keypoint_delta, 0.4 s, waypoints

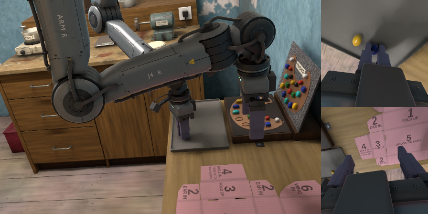R 157 408 630, 0 100 0, -7 0 -100, 94. L -2 590 881, 0 100 0, 32 0 -95, 15. Base. Camera 609, -6 48 88, 99 13 0

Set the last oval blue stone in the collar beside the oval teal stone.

R500500500 L500494500495500515505500485
